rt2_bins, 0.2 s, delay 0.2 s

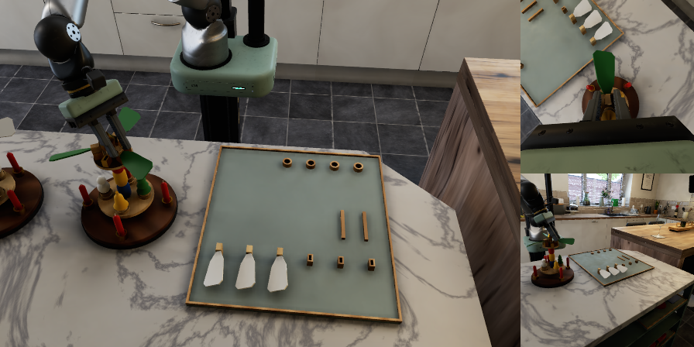R 664 -51 1083, 27 38 -88, 81 -59 0, 21. Base. Camera 1302 287 1699, -69 -6 -72, -9 100 0

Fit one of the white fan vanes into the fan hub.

0 128 128 132 128 128 128 195 128 128 128
